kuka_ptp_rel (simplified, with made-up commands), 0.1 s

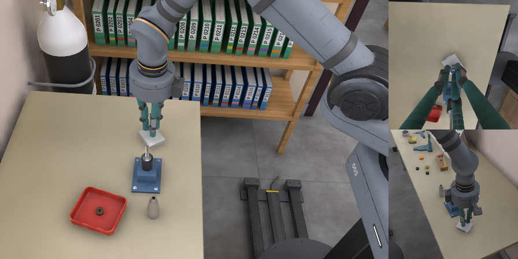R joints 37 -12 53 96 -9 36 -167, 550 -259 46, 0 0 -100, -72 -70 0, 16. Torso joints 722. Camera 511 371 781, -7 -65 -76, -100 0 10

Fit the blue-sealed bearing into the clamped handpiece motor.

PTP_REL {A1 -0.09, A2 -0.15, A3 -2.21, A4 0.54, A5 -0.52, A6 1.94, A7 -0.30}
GRIP(0.0)
